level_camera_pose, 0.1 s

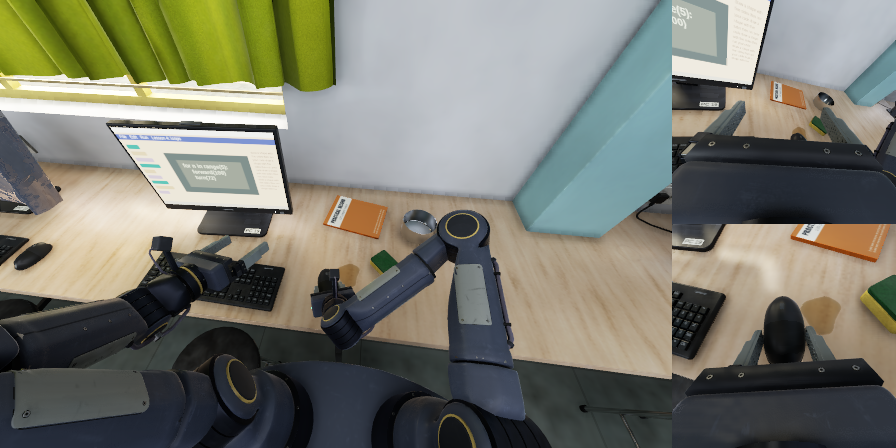R -21 690 339, -15 68 72, 98 0 20, 61. L -209 463 333, 46 30 84, 88 -30 -37, 110. Camera 753, 0 76 65, 100 0 0
R495673335485568572598500520061 L448616333546530584588470463110

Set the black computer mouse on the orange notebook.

R496672337485568572598500521057
